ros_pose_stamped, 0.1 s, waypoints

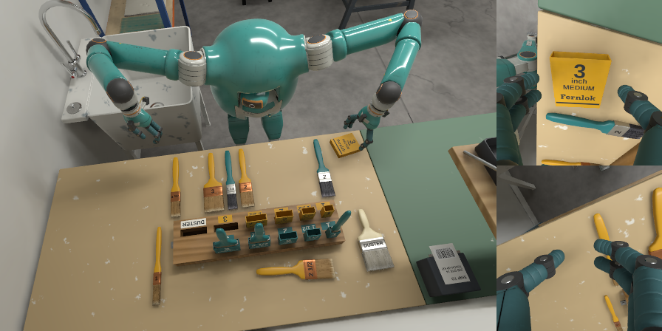R 286 -421 181, 1 0 -100, 33 94 0, 34, tips 0 -26 145, 12 25 146, -12 25 146. L 324 361 65, 3 -20 -98, 98 19 -1, 92, tips 0 55 146, 12 -54 147, -12 -54 147. Base. Camera 904 -93 1010, -48 2 -88, 12 99 -5
right_pose: {position: {x: 0.2857, y: -0.4206, z: 0.1805}, orientation: {x: 0.170, y: 0.985, z: 0.001, w: 0.003}}
right_gripper: {position: 0.0342}
right_thumb: {thumb_x: 0.0000, thumb_y: -0.0261, thumb_z: 0.1450}
right_index: {index_x: 0.0115, index_y: 0.0249, index_z: 0.1461}
right_middle: {middle_x: -0.0115, middle_y: 0.0254, middle_z: 0.1462}
left_pose: {position: {x: 0.3240, y: 0.3606, z: 0.0654}, orientation: {x: 0.631, y: 0.769, z: -0.069, w: 0.076}}
left_gripper: {position: 0.0921}
left_thumb: {thumb_x: 0.0000, thumb_y: 0.0552, thumb_z: 0.1455}
left_index: {index_x: 0.0115, index_y: -0.0542, index_z: 0.1468}
left_middle: {middle_x: -0.0115, middle_y: -0.0539, middle_z: 0.1465}
base: {forward: 0.0000, left: 0.0000, turn_left: 0.000}

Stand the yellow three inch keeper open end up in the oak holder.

right_pose: {position: {x: 0.2863, y: -0.4199, z: 0.1805}, orientation: {x: 0.170, y: 0.986, z: 0.001, w: 0.004}}
right_thumb: {thumb_x: 0.0000, thumb_y: -0.0254, thumb_z: 0.1451}
right_index: {index_x: 0.0115, index_y: 0.0250, index_z: 0.1461}
right_middle: {middle_x: -0.0115, middle_y: 0.0247, middle_z: 0.1461}
left_pose: {position: {x: 0.3240, y: 0.3606, z: 0.0274}, orientation: {x: 0.631, y: 0.769, z: -0.069, w: 0.077}}
left_thumb: {thumb_x: 0.0000, thumb_y: 0.0554, thumb_z: 0.1455}
left_index: {index_x: 0.0115, index_y: -0.0545, index_z: 0.1468}
left_middle: {middle_x: -0.0115, middle_y: -0.0542, middle_z: 0.1465}
base: {forward: 0.0002, left: 0.0001, turn_left: 0.000}
